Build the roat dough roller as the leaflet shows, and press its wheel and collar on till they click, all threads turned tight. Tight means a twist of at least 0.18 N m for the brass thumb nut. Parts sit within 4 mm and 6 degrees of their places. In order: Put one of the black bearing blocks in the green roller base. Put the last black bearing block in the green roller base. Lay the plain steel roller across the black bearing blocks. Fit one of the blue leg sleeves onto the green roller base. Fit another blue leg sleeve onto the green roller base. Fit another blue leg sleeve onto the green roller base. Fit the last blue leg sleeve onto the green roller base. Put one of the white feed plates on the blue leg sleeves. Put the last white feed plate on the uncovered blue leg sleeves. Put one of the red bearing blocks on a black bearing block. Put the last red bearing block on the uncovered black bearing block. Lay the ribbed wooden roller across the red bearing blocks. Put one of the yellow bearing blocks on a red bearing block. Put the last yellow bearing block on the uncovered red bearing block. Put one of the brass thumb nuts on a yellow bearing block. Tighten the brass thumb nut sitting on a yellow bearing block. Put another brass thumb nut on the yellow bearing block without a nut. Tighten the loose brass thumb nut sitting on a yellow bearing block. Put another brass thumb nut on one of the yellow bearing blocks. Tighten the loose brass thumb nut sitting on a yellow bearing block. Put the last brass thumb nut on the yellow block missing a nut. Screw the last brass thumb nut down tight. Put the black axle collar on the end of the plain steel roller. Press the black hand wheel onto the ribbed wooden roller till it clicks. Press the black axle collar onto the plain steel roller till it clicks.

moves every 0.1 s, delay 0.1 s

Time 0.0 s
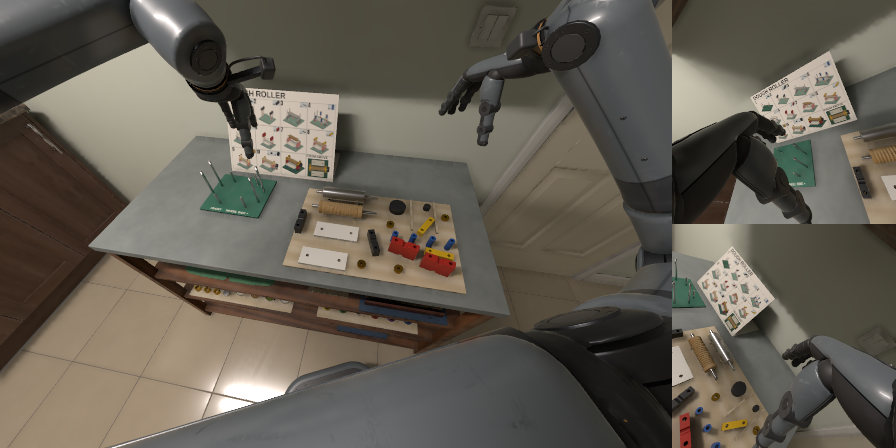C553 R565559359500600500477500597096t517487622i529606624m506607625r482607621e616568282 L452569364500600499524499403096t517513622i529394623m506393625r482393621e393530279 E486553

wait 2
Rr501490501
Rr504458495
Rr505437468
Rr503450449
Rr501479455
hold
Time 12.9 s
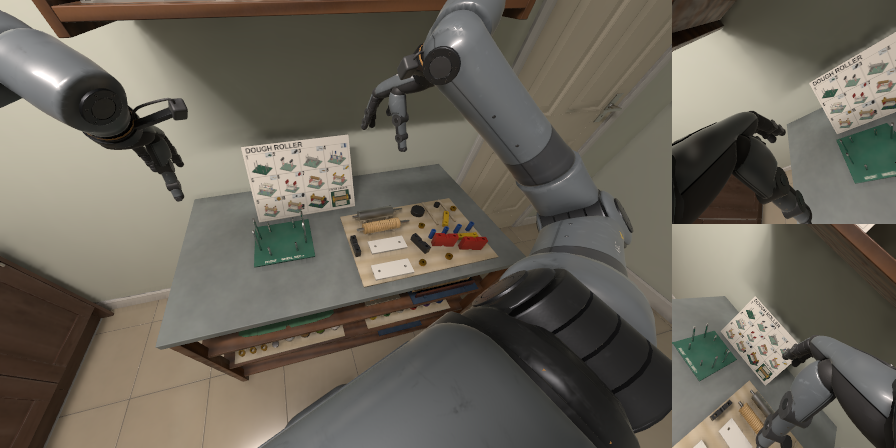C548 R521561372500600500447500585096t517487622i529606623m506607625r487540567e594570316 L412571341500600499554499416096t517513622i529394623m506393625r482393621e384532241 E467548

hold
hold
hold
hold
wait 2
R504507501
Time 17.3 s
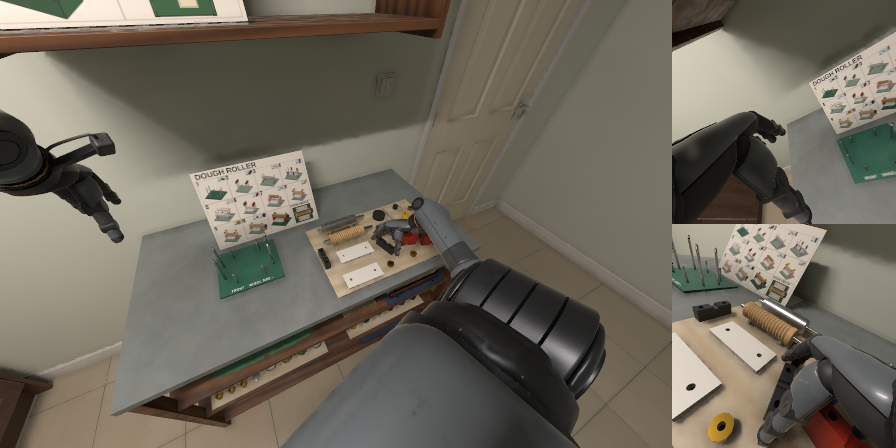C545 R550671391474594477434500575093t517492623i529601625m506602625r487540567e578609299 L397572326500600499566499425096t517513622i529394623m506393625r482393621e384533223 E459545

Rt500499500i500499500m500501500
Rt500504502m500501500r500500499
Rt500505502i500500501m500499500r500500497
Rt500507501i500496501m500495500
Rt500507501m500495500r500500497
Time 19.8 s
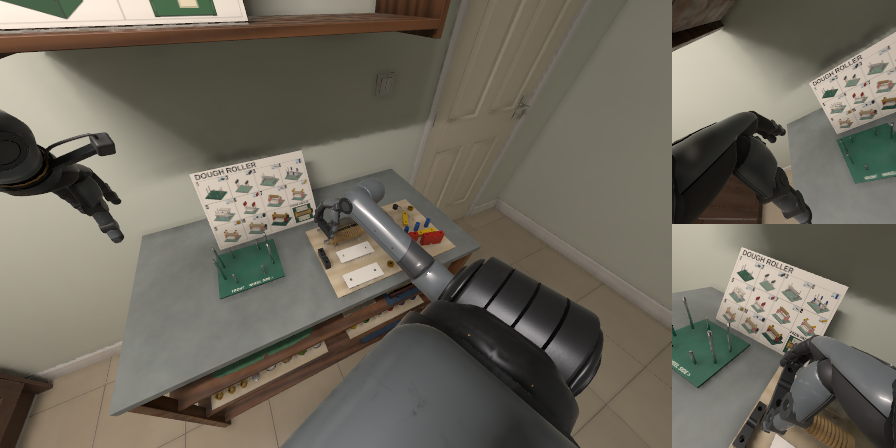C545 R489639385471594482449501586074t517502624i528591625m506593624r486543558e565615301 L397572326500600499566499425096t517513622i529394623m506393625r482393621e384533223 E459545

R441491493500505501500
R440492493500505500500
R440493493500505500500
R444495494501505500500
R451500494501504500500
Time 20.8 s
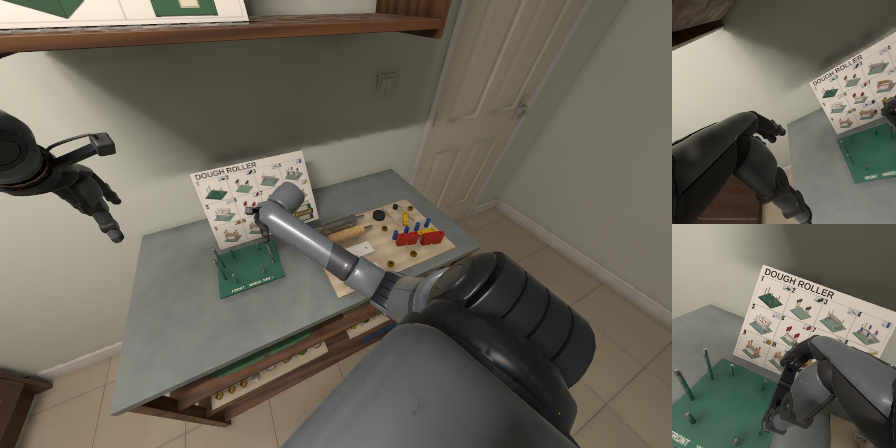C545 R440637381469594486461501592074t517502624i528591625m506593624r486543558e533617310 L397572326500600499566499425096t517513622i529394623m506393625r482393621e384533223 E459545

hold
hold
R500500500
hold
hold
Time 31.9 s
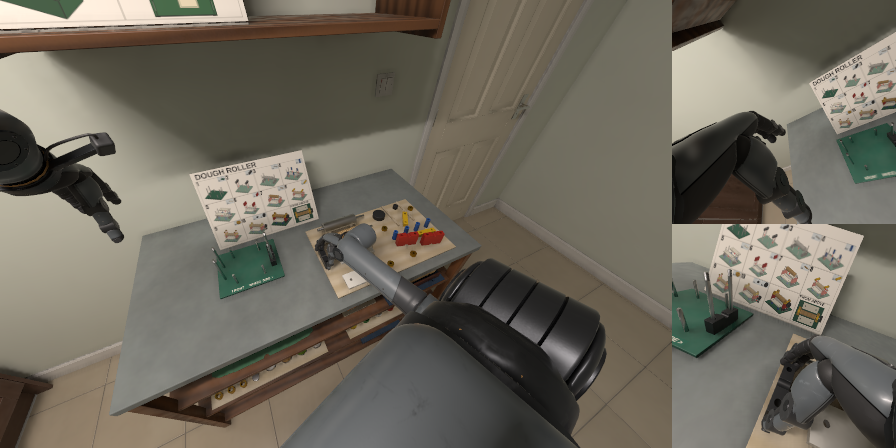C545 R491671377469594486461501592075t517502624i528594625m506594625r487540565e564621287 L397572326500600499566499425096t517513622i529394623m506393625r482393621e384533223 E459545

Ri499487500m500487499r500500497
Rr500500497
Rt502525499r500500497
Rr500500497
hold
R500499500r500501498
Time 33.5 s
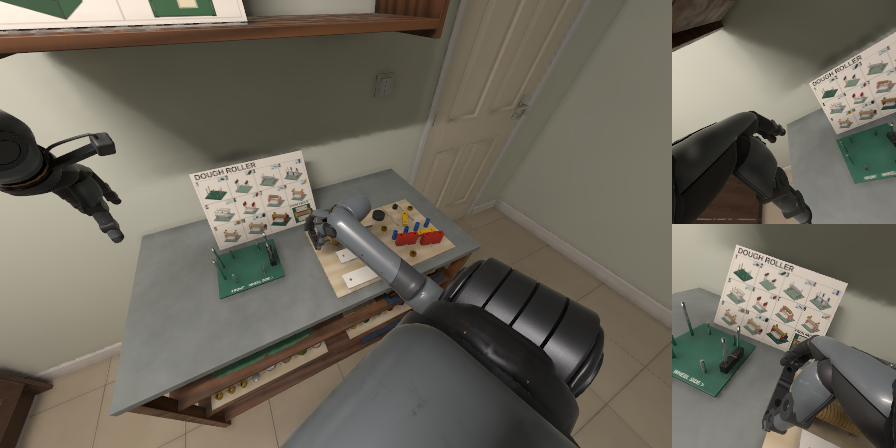C545 R481640376469594486461501592074t516503624i528592625m506594624r487542557e562619295 L397572326500600499566499425096t517513622i529394623m506393625r482393621e384533223 E459545

R440487491
R439491490e460499518
R440495490e460497516
R440498490
R439499490
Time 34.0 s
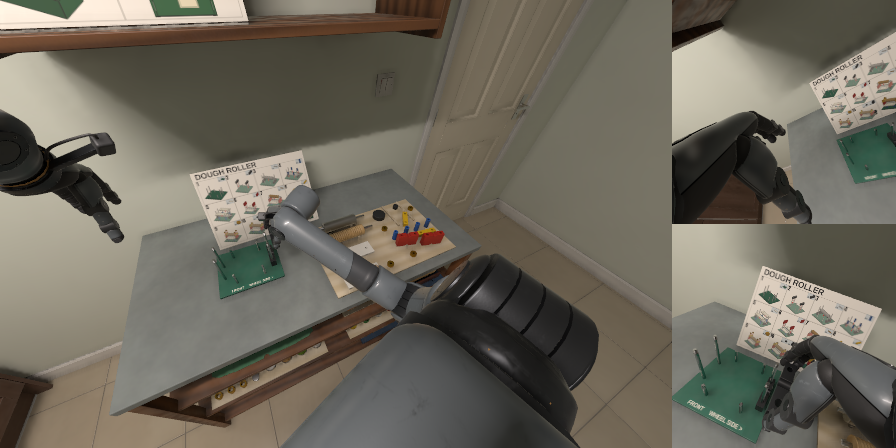C545 R448633371469594486461501592074t516503624i528592625m506594624r487542557e541619305 L397572326500600499566499425096t517513622i529394623m506393625r482393621e384533223 E459545

R439499490
R439500490 L500500499
R440501490e459483511
R446503491e467480515
R457507493500501501500e476479516
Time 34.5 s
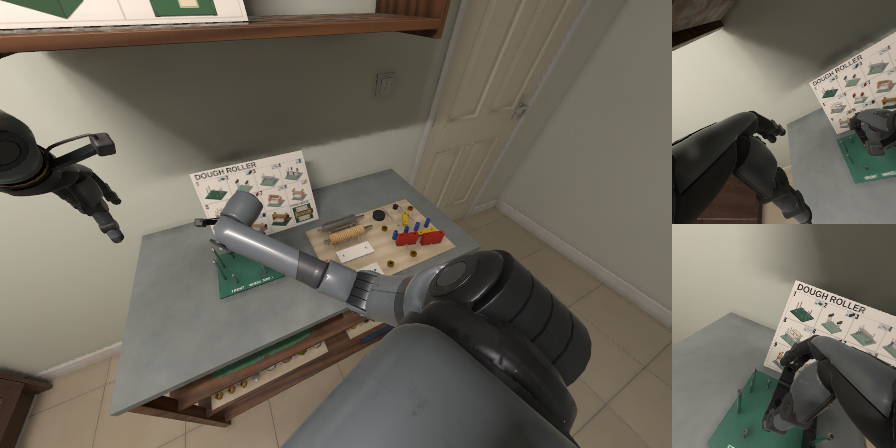C545 R414633366470594485461501592074t516503624i528592625m506594624r487542557e517613310 L397572326500600499566499425096t517513622i529394623m506393625r482393621e384533223 E459545

R475511497e487487510
R491513500
R499510500
R501504500
R501502500
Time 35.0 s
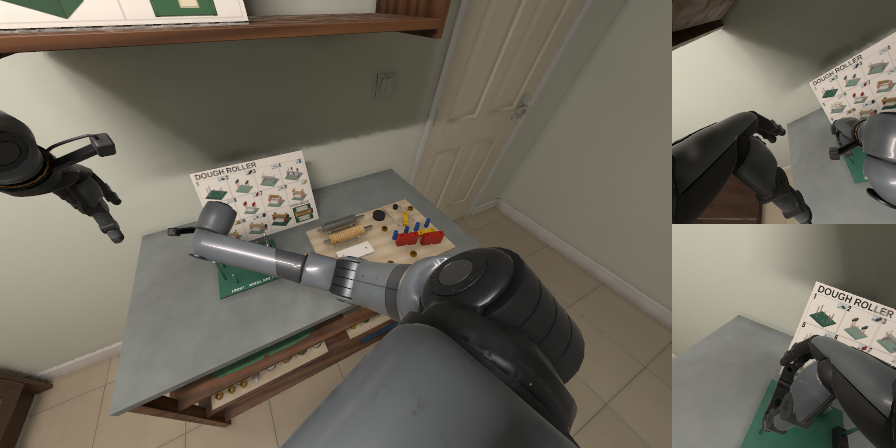C545 R401638364469594486461501592074t516503624i528592625m506594624r487542557e509608314 L397572326500600499566499425096t517513622i529394623m506393625r482393621e384533223 E459545

hold
hold
hold
R499499498501499498500
R498499497501499497500
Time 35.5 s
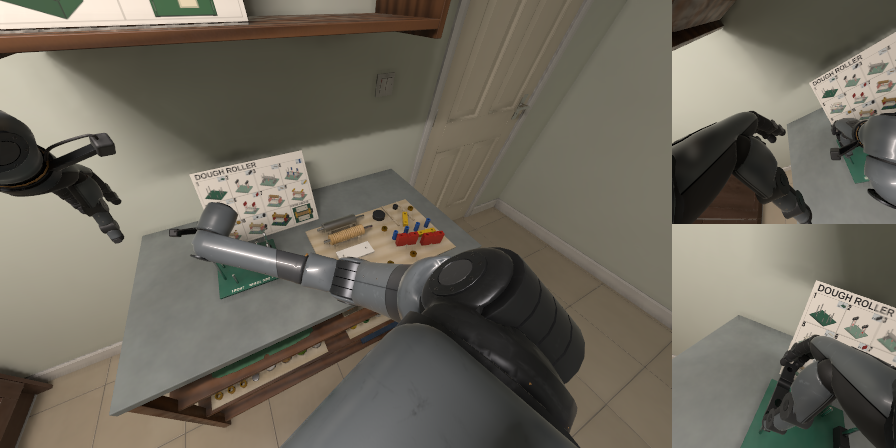C545 R401639364469594486461501592074t516503624i528592625m506594624r487542557e510608314 L397572326500600499566499425096t517513622i529394623m506393625r482393621e384533223 E459545

R498501498501499498500
R499504499
R500506500
R501506500
R501506500
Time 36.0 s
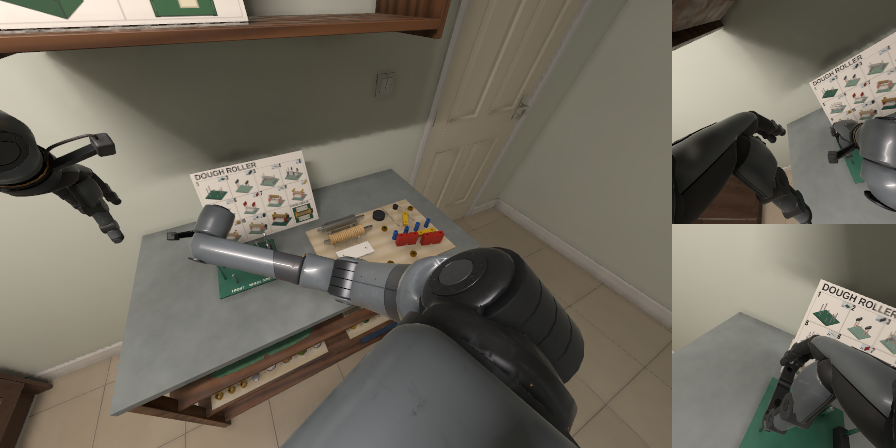C545 R401641363472595487460501592074t516503624i528592625m506594624r487542557e508607314 L397572326500600499566499425096t517513622i529394623m506393625r482393621e384533223 E459545

R500507500
hold
R500501500
hold
hold
R501504500
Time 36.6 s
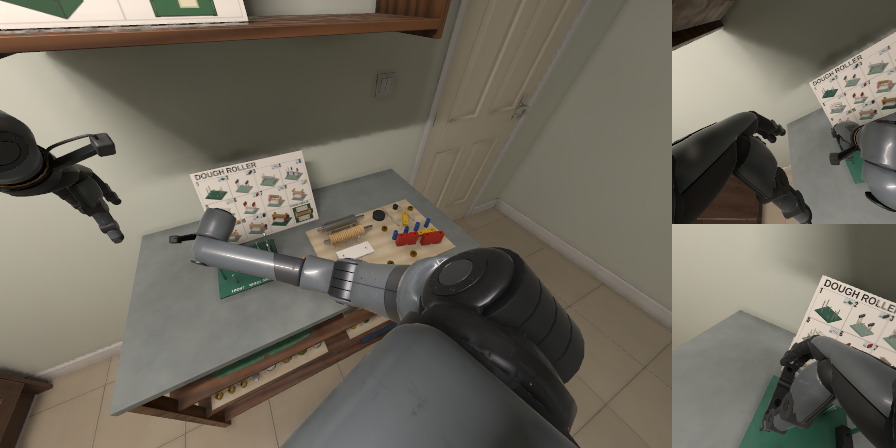C545 R401643363472595487460501592074t516503624i528592625m506594624r487542557e508608314 L397572326500600499566499425096t517513622i529394623m506393625r482393621e384533223 E459545

R500509500
R500507499
hold
hold
hold
R500508500
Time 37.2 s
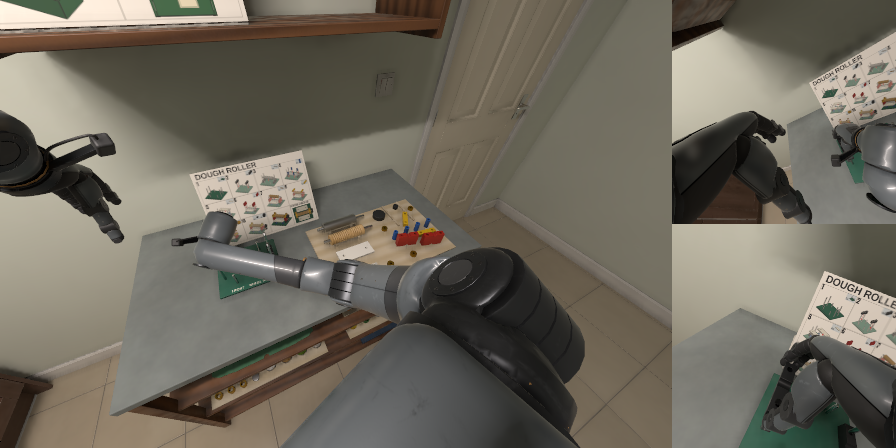C545 R401646363472595487460501592074t516503624i528592625m506594624r487542557e509608313 L397572326500600499566499425096t517513622i529394623m506393625r482393621e384533223 E459545

R500518500e503499504
R501527500e504498506
R501532501e501500501
R500535500t503525499r500501500e497502495
R500534499e496500497
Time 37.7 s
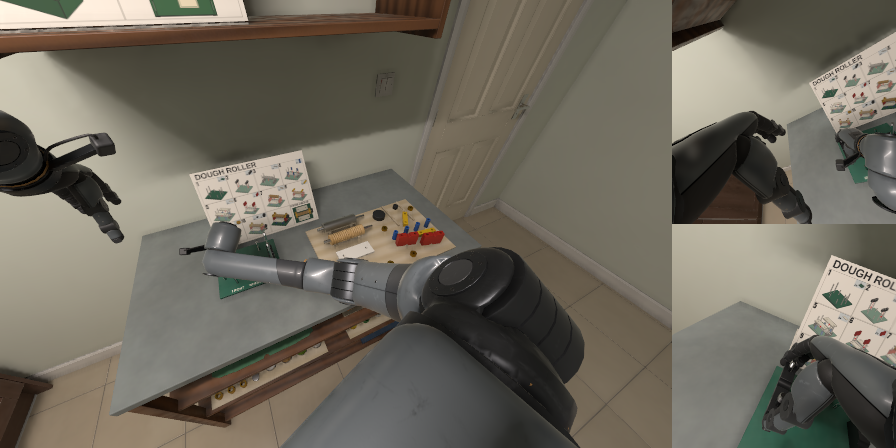C545 R401656363472595487460501592074t516503624i528592625m506594624r487542557e509608314 L397572326500600499566499425096t517513622i529394623m506393625r482393621e384533223 E459545

R500528499e497497501
R500522499e497498500
R500515499
R500508499
R500504499
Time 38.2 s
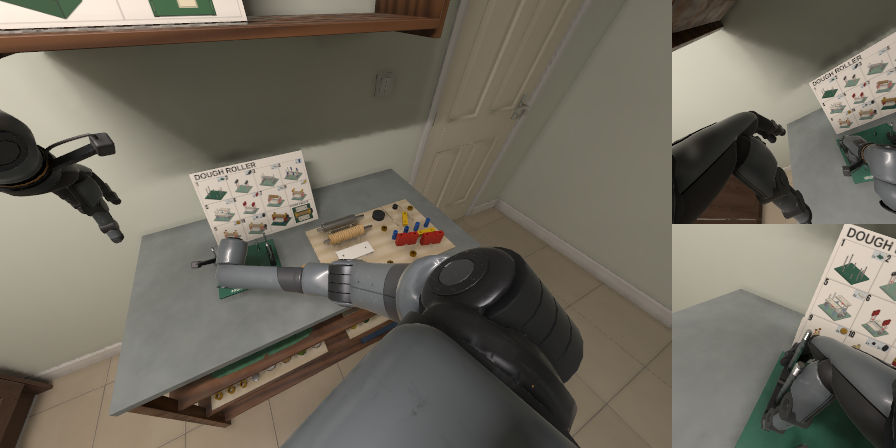C545 R401670363471595486460501591074t518503624i528593625m506594624r486543557e507608313 L397572326500600499566499425096t517513622i529394623m506393625r482393621e384533223 E459545

hold
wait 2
Rt500512500i500494501m500493500
Rt500501500i500500501m500499500
Rt500499500i500501500m500501500
Rt500499500i500501500m500502500
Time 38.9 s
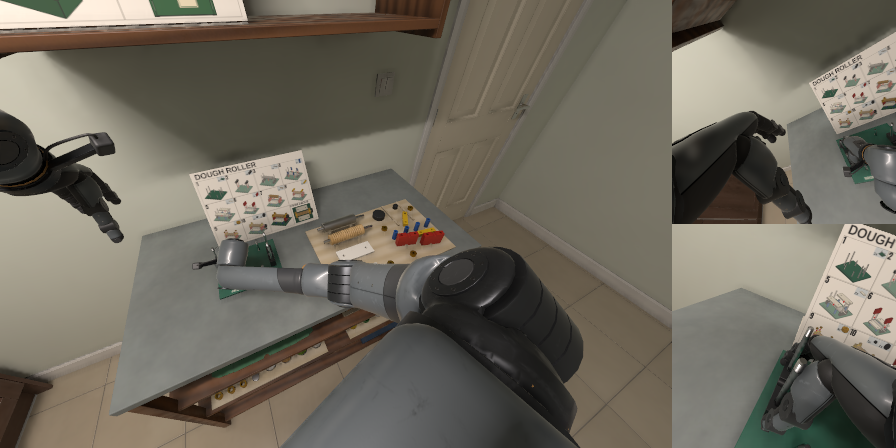C545 R401670363471595486460501591076t518502624i528594625m506594624r486543557e507608313 L397572326500600499566499425096t517513622i529394623m506393625r482393621e384533223 E459545

Rt500499501i500502500m500502500
Rt500498501i500502500m500503500
Rt500494500i501505500m500505500r500499504
Rt500493498i501505499m500504500r500499505
Rt500494498i500504499r500499505
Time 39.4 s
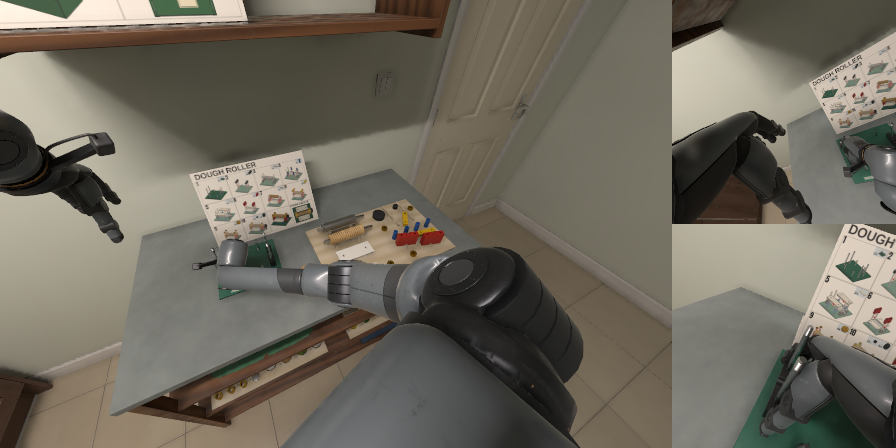C545 R401671363471595486460501592085t517497625i528598625m506599624r486543558e507608313 L397572326500600499566499425096t517513622i529394623m506393625r482393621e384533223 E459545

Rt500495499r500499505
Ri500501500r500499504
Rr500499503
Rt500501500i500498500r500499502
R500495500t500507502i500495501m500497500
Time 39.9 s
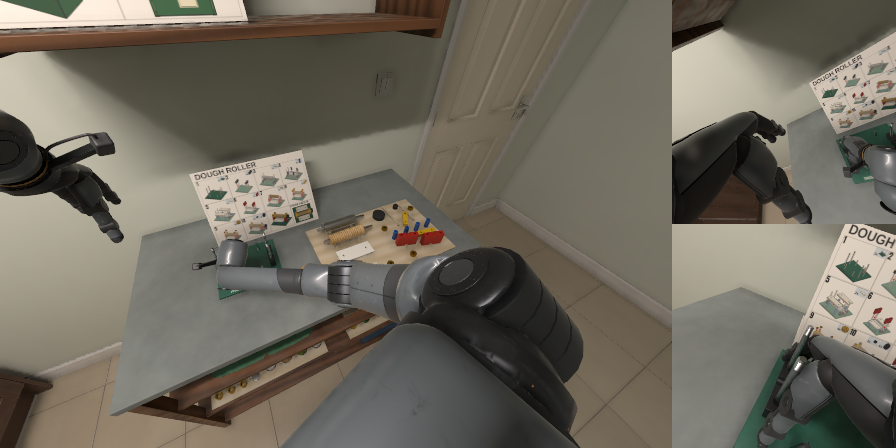C545 R401671363471595487460501592096t516489622i529603624m506601624r487541565e507608313 L397572326500600499566499425096t517513622i529394623m506393625r482393621e384533223 E459545

R500488500t500515504i499492502m500493501r500500498
R500477500t501519503i499490502m500490500r500500497
R500463499t501510502i500495501m500495500r500500497
R500452499t500503500i500497500m500497500r500500497
R500447500t500487497i501508498m500508500r500500503
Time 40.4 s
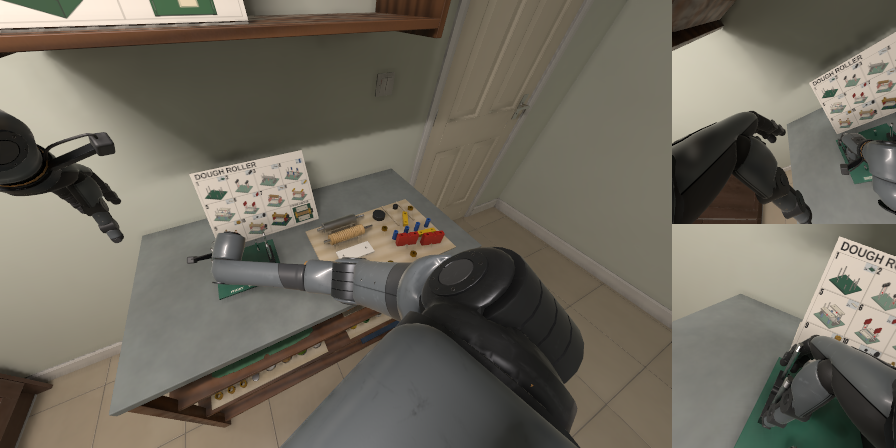C545 R401661363471595487460501592069t517507626i528592626m506592625r487540564e510607315 L397572326500600499566499425096t517513622i529394623m506393625r482393621e384533223 E459545

R500458500m500509500e504492511
R500480500t500489498i501507499
hold
hold
hold
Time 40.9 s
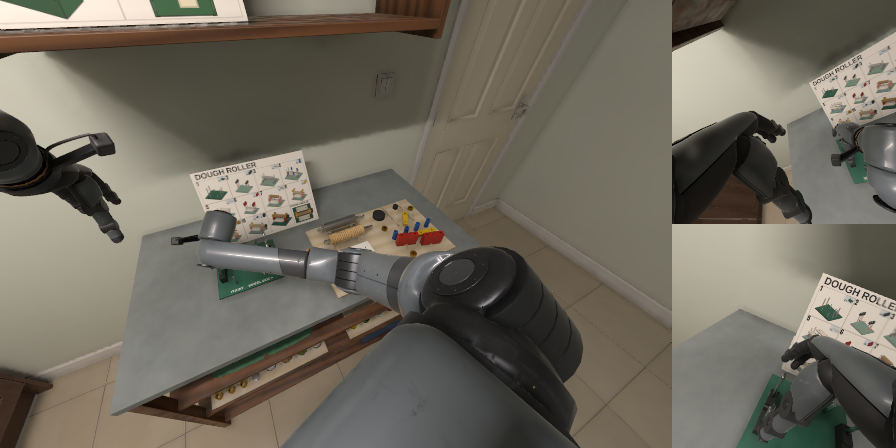C545 R401644363472595487460501592092t517493624i529601625m506601625r487540566e511605319 L397572326500600499566499425096t517513622i529394623m506393625r482393621e384533223 E459545

R509480505t500506500i499494500m500495500
R520463511500500498500t500511500i499488500m500489500
R535470520499499496500t500511500i499488500m500488500
R547487527499499495500t500510500i499489500m500488500
R554498531499499494500t500504500i500495500m500495500
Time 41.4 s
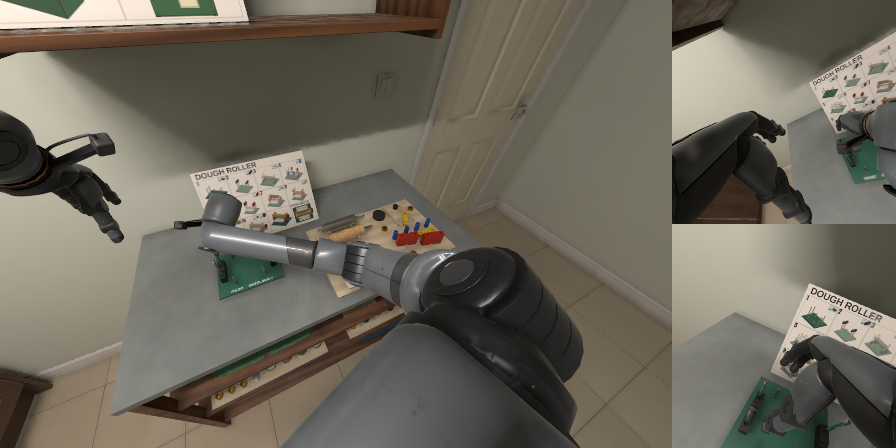C545 R409634368474596486459502591071t517503624i527590625m506591625r487540566e517604323 L397572326500600499566499425096t517513622i529394623m506393625r482393621e384533223 E459545

R554500532499499494500t500504500i500496500m500495500e537495512
R553501531499500494500t500503500
R554502530499500494500
R554504530499499494500t500501500i500499500m500498500
R553505531499499494500t500509500i500494500m500494499r500500498
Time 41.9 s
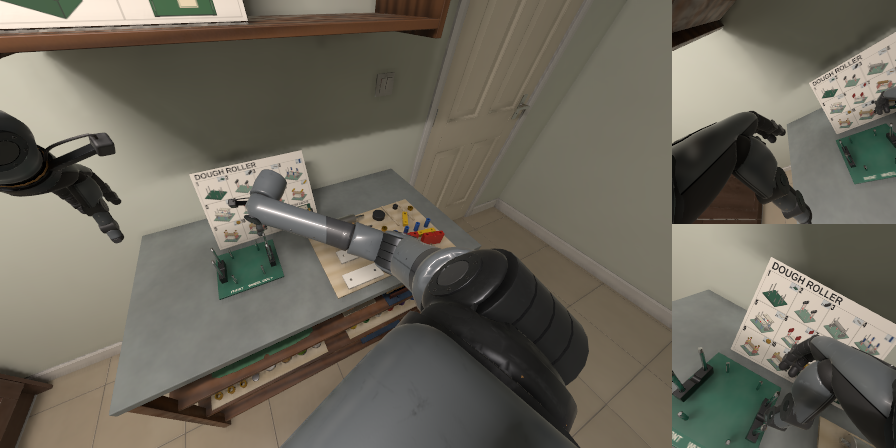C545 R439634384484598485459508591057t517509624i527583625m506583625r487540566e537602328 L397572326500600499566499425096t517513622i529394623m506393625r482393621e384533223 E459545

R554507532499499494500t500501500i500499500m500499500r500500501
R553508531500499494500i500501500m500502500r500500501
R553510530500500494500i500503500
R553512530499500494500
R552515530499499494500e518488503
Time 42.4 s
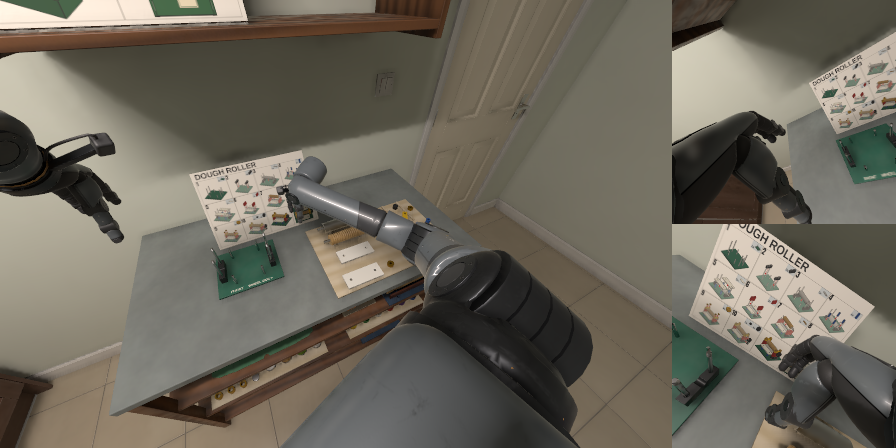C545 R469638401495598483459513590054t517511624i527582625m506582625r487540567e551598330 L397572326500600499566499425096t517513622i529394623m506393625r482393621e384533223 E459545

R551517530499499494500
R550520529500500494500
R547522527500500495500
R536530521500500496500
R524535514500500497500
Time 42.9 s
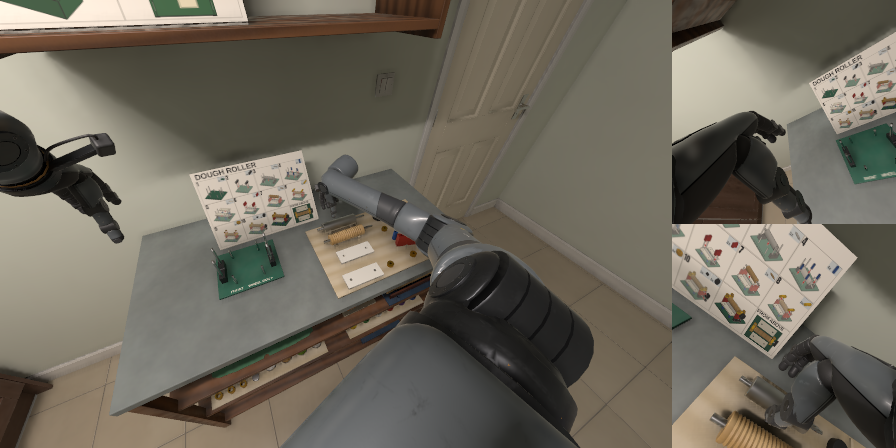C545 R497648416506598481459520589055t517511624i527582625m506582625r487540567e558593331 L397572326500600499566499425096t517513622i529394623m506393625r482393621e384533223 E459545

R511530506
R503519501
R500509500
R500504499
hold
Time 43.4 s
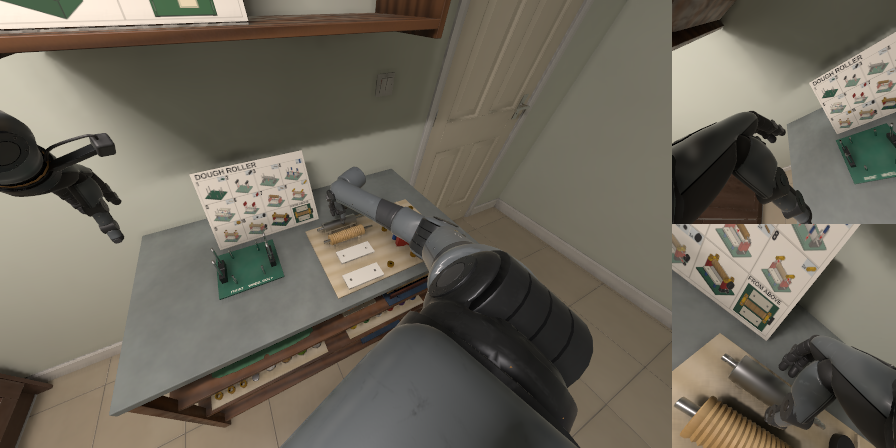C545 R504661420508598481459521589055t517511624i527582625m506582625r487540567e554595331 L397572326500600499566499425096t517513622i529394623m506393625r482393621e384533223 E459545

hold
hold
R500507500
R501513500
R501515500
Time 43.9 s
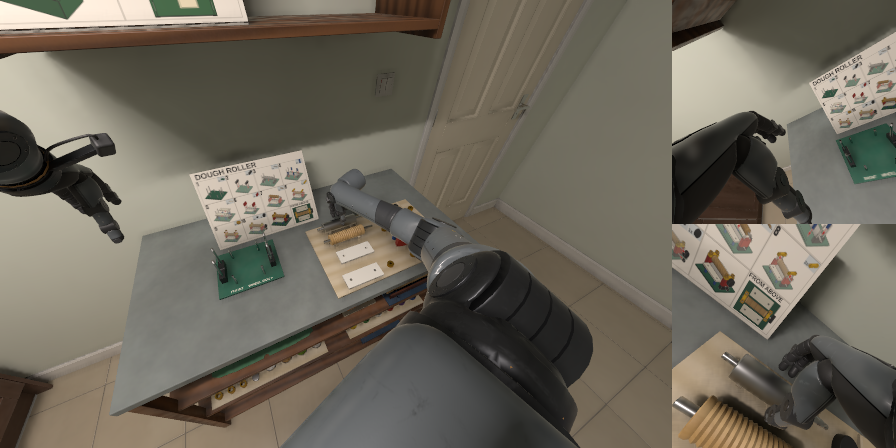C545 R504664420508598481459521589055t517511624i527582625m506582625r487540567e554595331 L397572326500600499566499425096t517513622i529394623m506393625r482393621e384533223 E459545

R500515500
R500512499
R500507499
hold
R500500500
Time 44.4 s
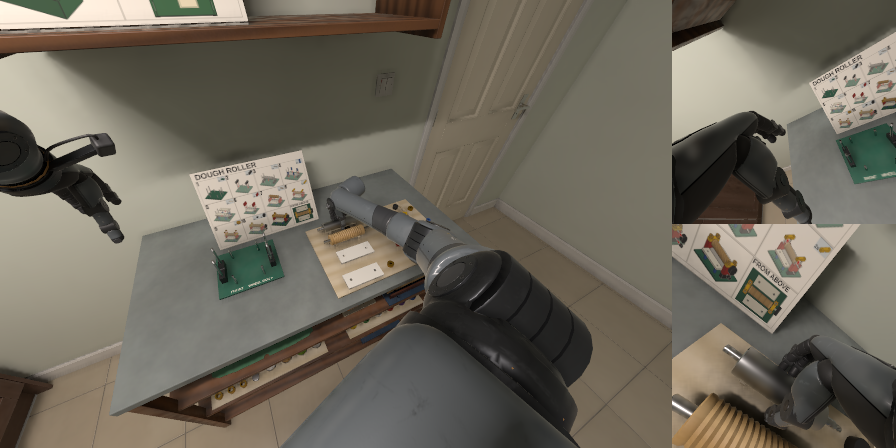C545 R504670420508598481459521589055t517511624i527582625m506582625r487540567e551597330 L397572326500600499566499425096t517513622i529394623m506393625r482393621e384533223 E459545

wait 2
Rt500503500i500497500m500497500
Rt500509500i499492500m500492500
Rt500512500i499488500m500488500
Rt500505499i500497499m500497499
Rt502522495i499491498m500492497r500500498
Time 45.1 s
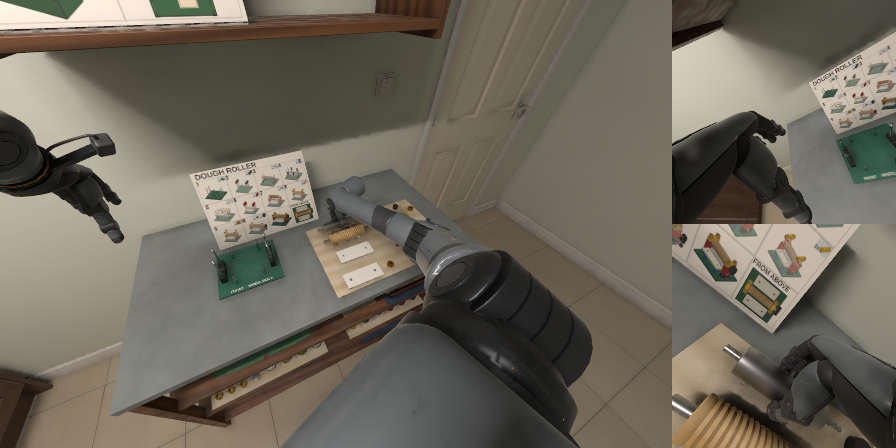C545 R504670420508598481459521589040t517517624i526574625m506574625r487540567e551597330 L397572326500600499566499425096t517513622i529394623m506393625r482393621e384533223 E459545

Rt504541485i499481495m500482493r500500497
Rt506552475i498474492m500476490r500500497
Rr500500497
Rt507552474i498471490m500473489r500500497
Rt507549476i498472491m500474490r500500497
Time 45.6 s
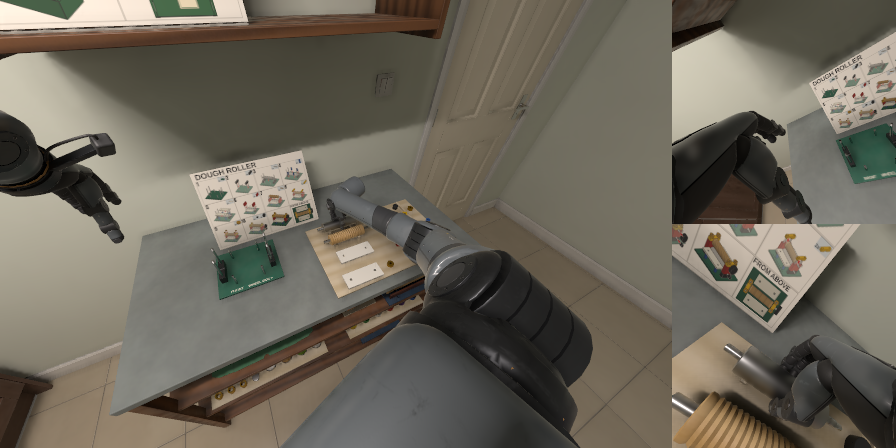C545 R504670420508598481460521589036t516521623i526574624m506574624r487540563e551597330 L397572326500600499566499425096t517513622i529394623m506393625r482393621e384533223 E459545

Rt506545480i498476493m500477492r500500497
R500498501t505539485i498480495m500481494r500500497
R500492500t504532489i499483496m500484495
R499482500t503525493i499487497m500487496r500501497
R498465500t502517496i499490498m500490497
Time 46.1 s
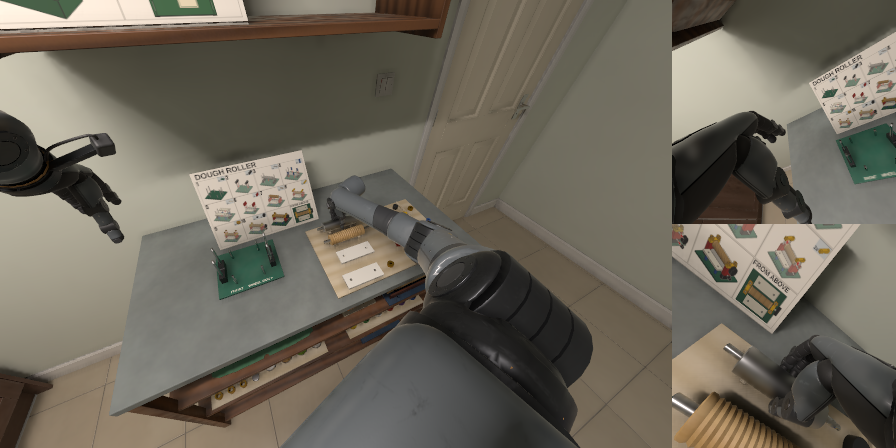C546 R504668419508598480460521589037t516521623i526574624m506574624r487540558e552597330 L397572326500600499566499425096t517513622i529394623m506393625r482393621e384533223 E459545

R495452497t502515497i499491499m500492498
R481450488m500491498r500502499
R466458479t502524494i499487497m500488496r500502500e503493504
R453469474t504536488i498481495m500482494e493498504
R446478470t505542484i498478493m500479492e484503503
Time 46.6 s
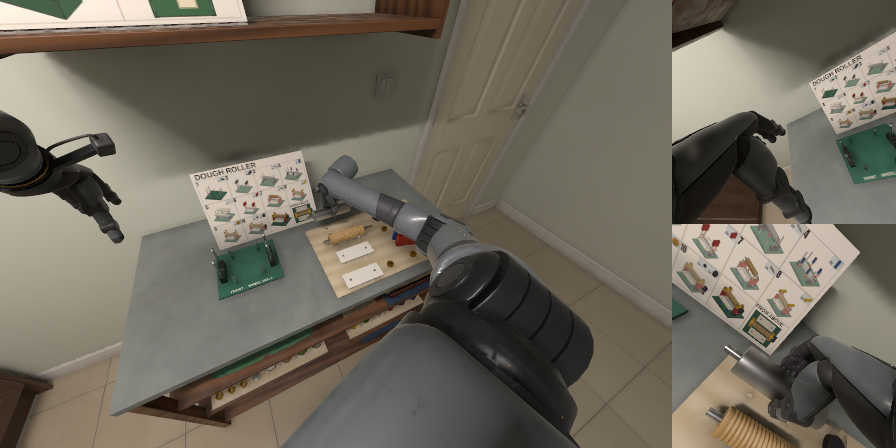C545 R493646414508598481460520589038t517519623i526573625m506574624r486543556e557593331 L397572326500600499566499425096t517513622i529394623m506393625r482393621e384533223 E459545

R444482468t506544482i498477493m500478491e479505503
R445481468500501500500t506543483m500479492e475504504
R446483467t505540485i498479494e471504503
R445483467t505537487i498480495m500481493e467503503
R444485468499500500500t504532490i499484496m500484495e464501502
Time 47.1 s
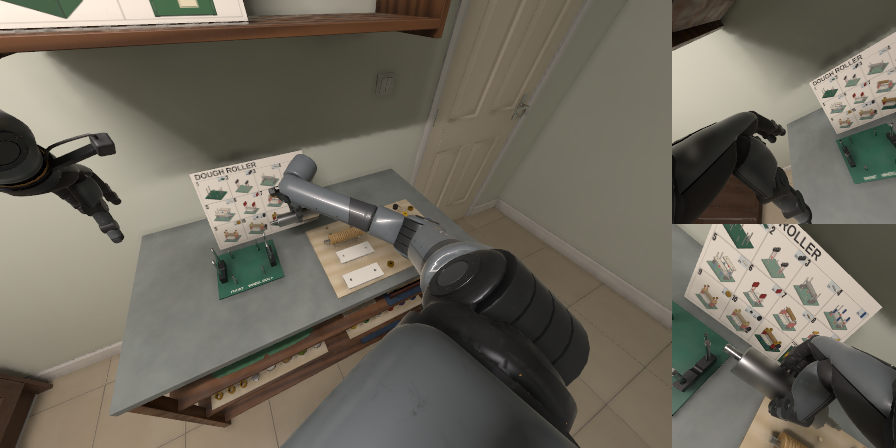C546 R464637397508598481461521590037t516520623i526573625m506573624r486543557e546595332 L397572326500600499566499425096t517513622i529394623m506393625r482393621e384533223 E459545

R444488468t503526493i499487497m500487496e461500500
R444491467t503522495i499488498m500489497e460499498
R445495467t503520496i499490498m500490497
R447501468500501501500i499489498m500489497
R451509471t503525494i499487497m500487496
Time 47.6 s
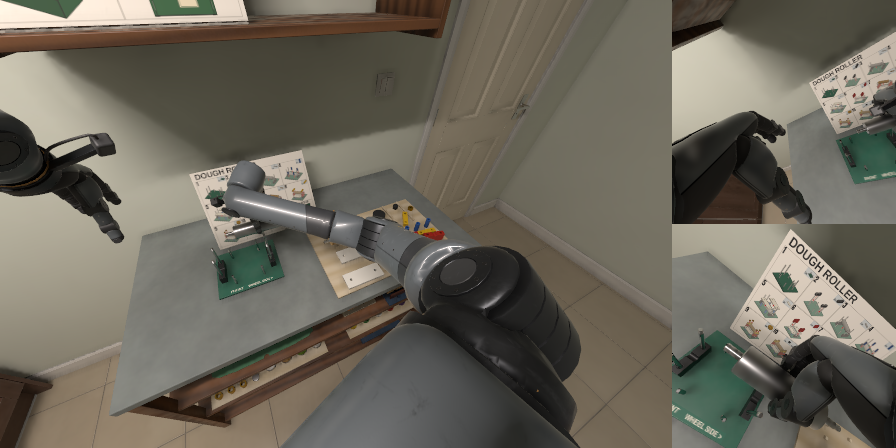C546 R433633379509598480461522590038t517519624i526574625m506574625r486543557e524595332 L397572326500600499566499425096t517513622i529394623m506393625r482393621e384533223 E459545

R466524479t503530491i499484496m500485495
R482538489t503533489i499482495m500484494
R494544496t503535489m500483494
R500542500t504535488i498481495m500482494
R502532500
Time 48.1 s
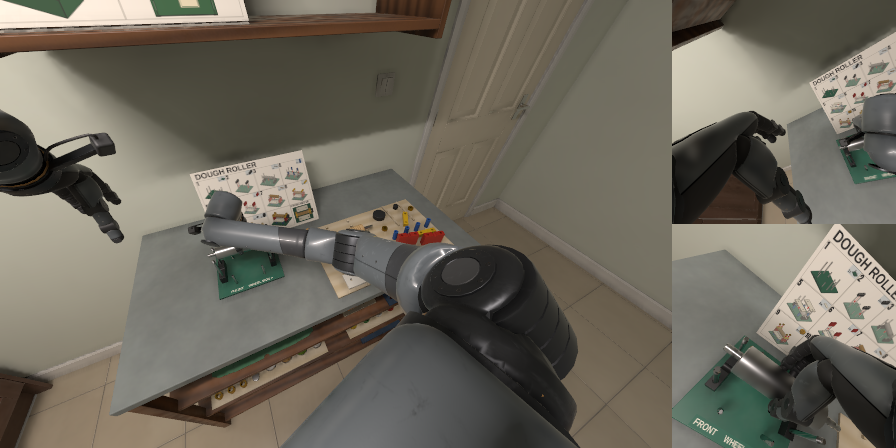C546 R420651372508598480462522590037t517520624i526573625m506573625r486543557e510598326 L397572326500600499566499425096t517513622i529394623m506393625r482393621e384533223 E459545

R502520499t504533489i499482495m500483494
R501509500t504532490i499483496m500484494
R501503500t503530491i499484496m500485495
R501500500t503528492i499485496
Rt503527492m500486495
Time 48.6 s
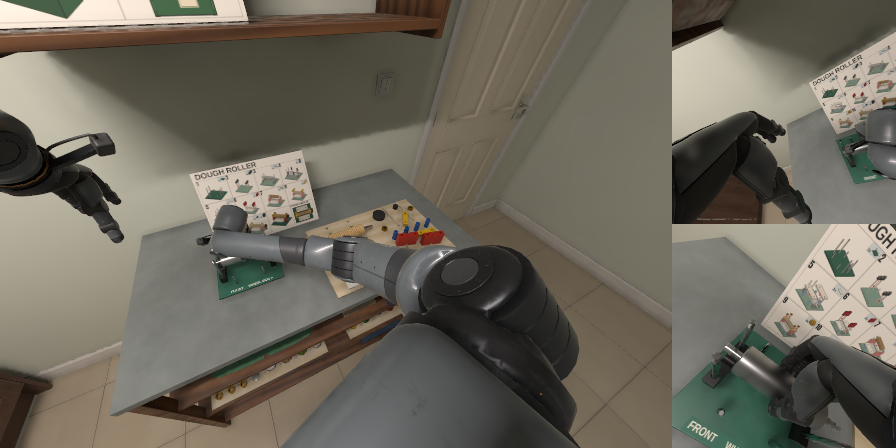C545 R420659372508598480462521590037t517520624i526573625m506573625r486543557e510600323 L397572326500600499566499425096t517513622i529394623m506393625r482393621e384533223 E459545

Rt503526493i499486497
Rm500487496
Rt503528492m500486495
Ri499485496
hold
Rt503530491i499484496m500485495
R500497499t503531491m500484495
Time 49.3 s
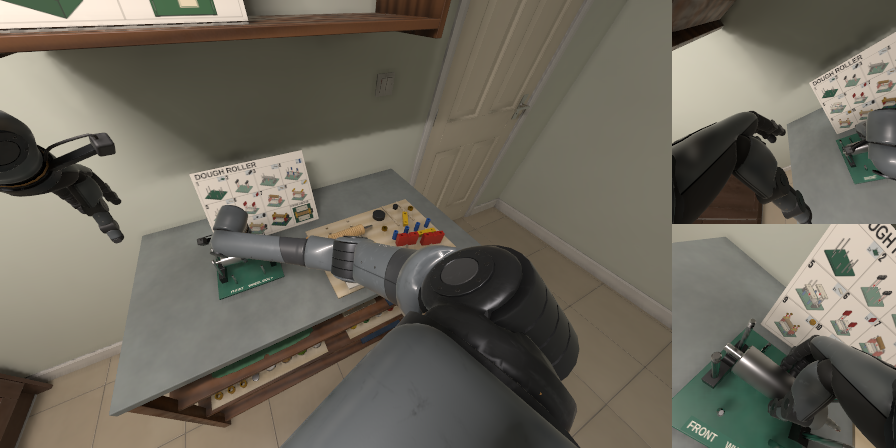C546 R420660372508598480462521590037t517520624i526574625m506573625r486543557e510600323 L397572326500600499566499425096t517513622i529394623m506393625r482393621e384533223 E459545

Ri499483496
hold
R501498500
Re501497503
hold
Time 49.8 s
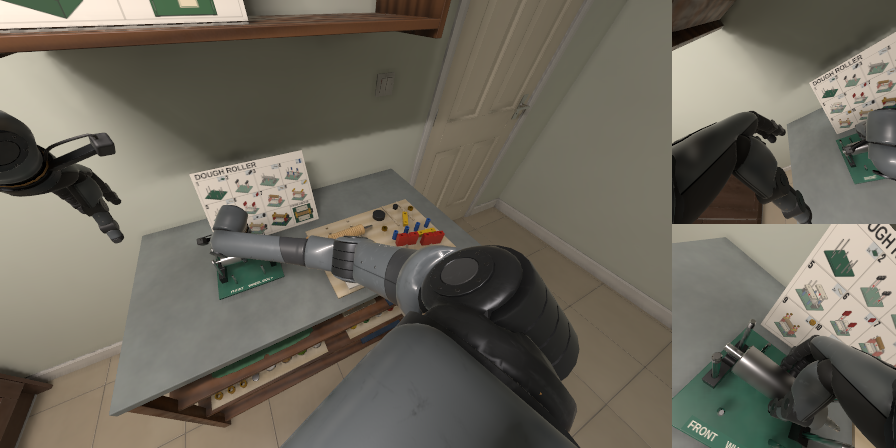C545 R420659372508598480462521590037t517520624i526573625m506573625r486543557e510600323 L397572326500600499566499425096t517513622i529394623m506393625r482393621e384533223 E459545

R500497499501500499500t503530491i499484496
R499498497501499497500
R498499497501499497500
R499502498
R500504499
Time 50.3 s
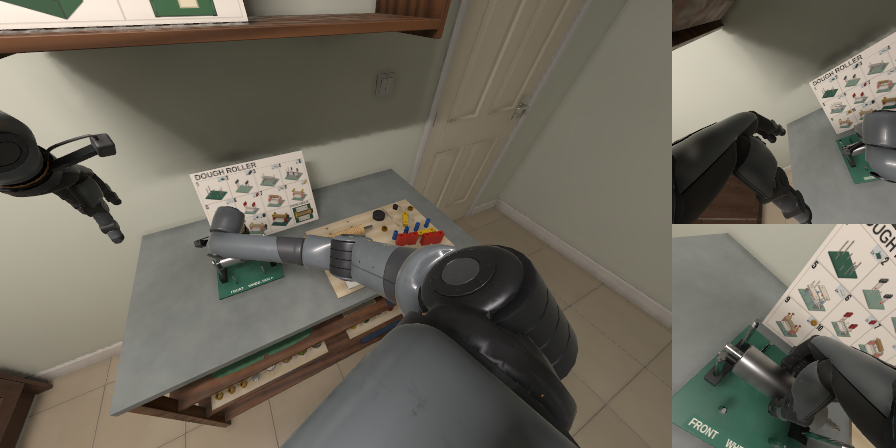C545 R420660371511598481461522590037t517520624i526574625m506573625r486543557e508599323 L397572326500600499566499425096t517513622i529394623m506393625r482393621e384533223 E459545

R501505499
R500505500
R500506500
R500504499
hold
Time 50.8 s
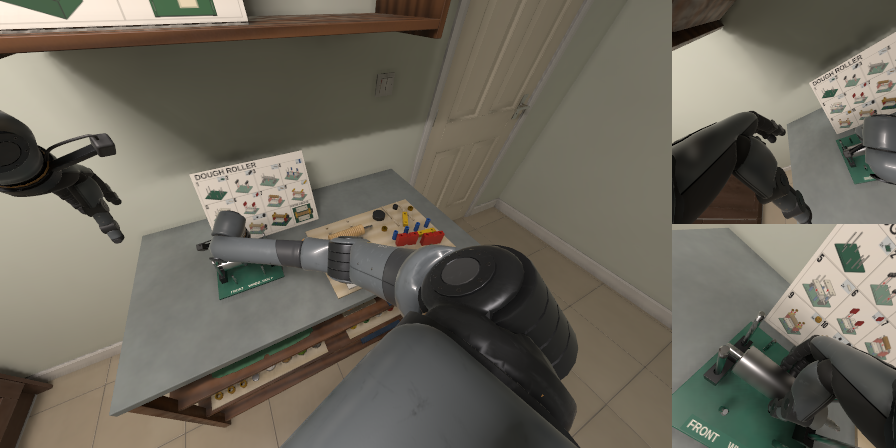C546 R420664371511598481461522590037t517520624i526574625m506573625r486543557e507599322 L397572326500600499566499425096t517513622i529394623m506393625r482393621e384533223 E459545

hold
hold
R501501500
R500505500
R500507500
R500505500
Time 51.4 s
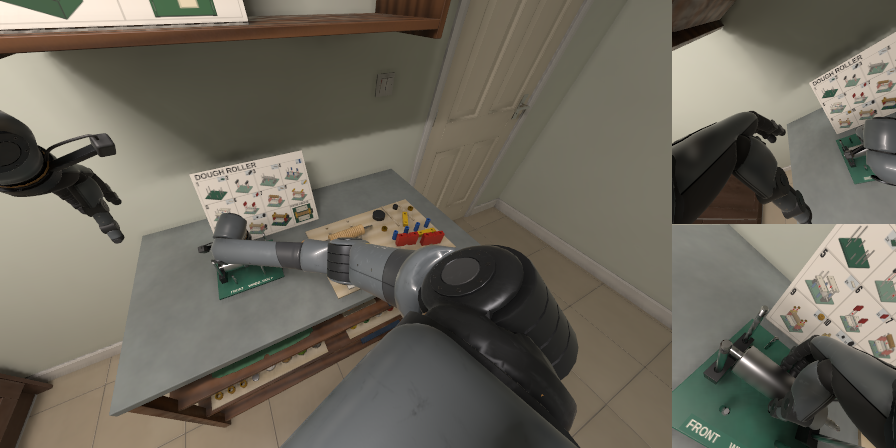C546 R420666371511598481462522590037t517520624i526574625m506573625r486543557e507600322 L397572326500600499566499425096t517513622i529394623m506393625r482393621e384533223 E459545

R500504499
R500502499
R500500500
hold
hold
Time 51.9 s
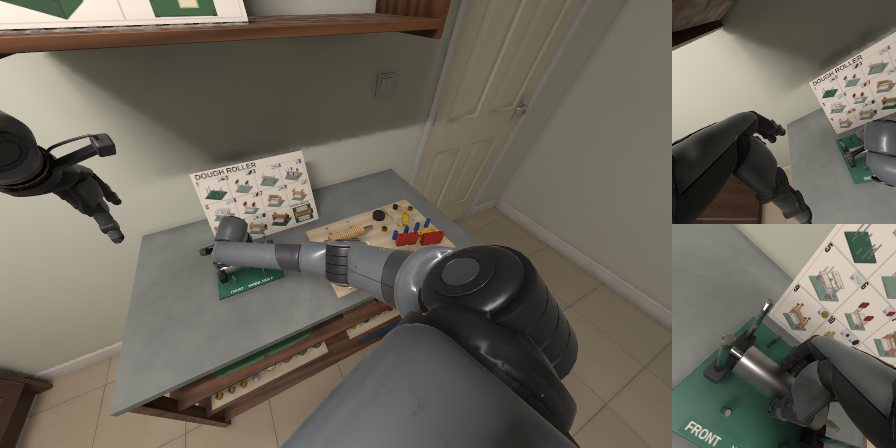C545 R420668371511598481461522590037t517520624i526574625m506574625r486543557e506600321 L397572326500600499566499425096t517513622i529394623m506393625r482393621e384533223 E459545

hold
R501499499t501515497i499492499m500492498
Rt501500500i500499500m500499500
Rt500499500i500501500m500501500
Rt500499500i500501500m500501500
Rt500499500i500502500m500502500
R500500500t500498500i500502500m500502500
Rt500492499i501508499m500508499r500499504
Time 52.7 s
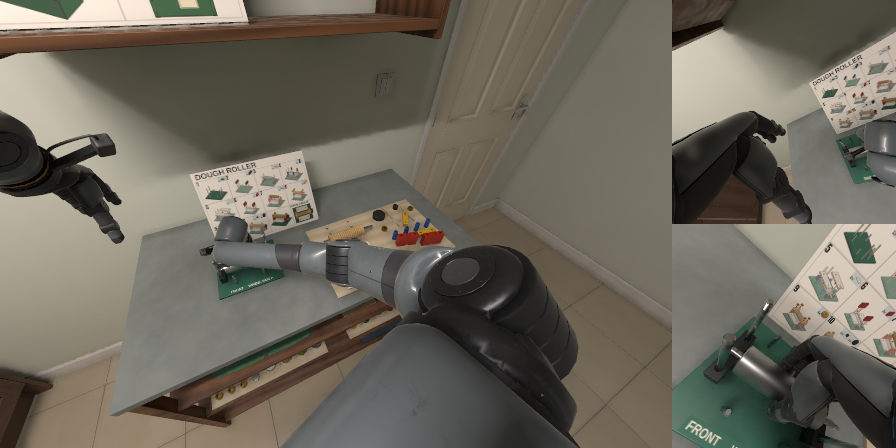C545 R420668371511598481461522590042t517518624i526576625m506576625r486543557e506600321 L397572326500600499566499425096t517513622i529394623m506393625r482393621e384533223 E459545

Rt500493500i501506500m500506500r500498506
Rt500496500i500503500m500503500r500498507
Rr500499505
Rr500499504
hold
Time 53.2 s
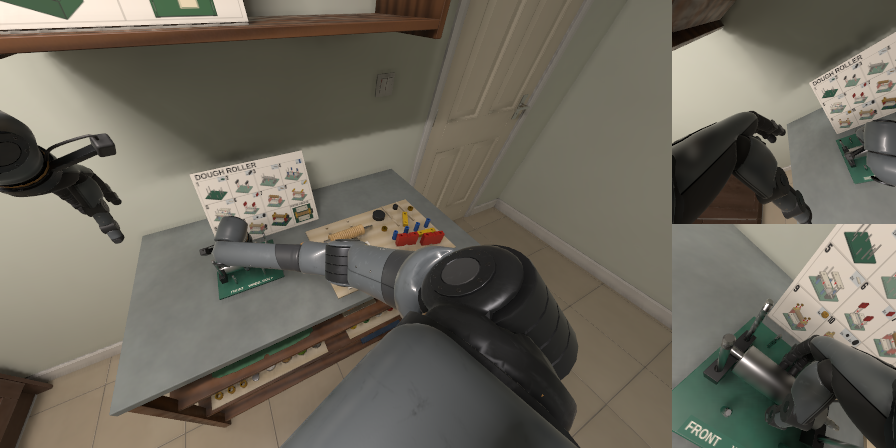C545 R420668371511598481461522590055t517511624i527582625m506582625r487541564e506600321 L397572326500600499566499425096t517513622i529394623m506393625r482393621e384533223 E459545

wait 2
Rt500501500
hold
R500500500
hold
R500500500
hold
R500499500
R500492500
R501482500
R501468500
